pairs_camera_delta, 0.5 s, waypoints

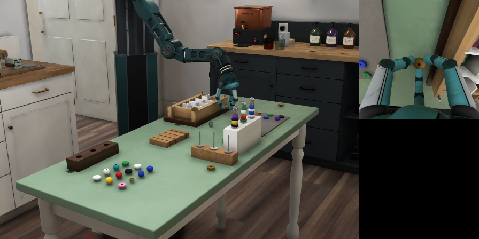R 227 -63 2143, 2 95 30, -55 -24 80, 21, tips 0 -19 152, 17 10 152, -16 9 152. Base. Camera 644, -2 -95 -30

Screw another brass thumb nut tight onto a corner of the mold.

position x=-94 y=-45 z=-31 rotation rx=+0.4 ry=+5.9 rz=+1.9 grip=-15 thumb thumb_x=+0 thumb_y=+7 thumb_z=-3 index index_x=-9 index_y=-5 index_z=-4 middle middle_x=+10 middle_y=-5 middle_z=-5
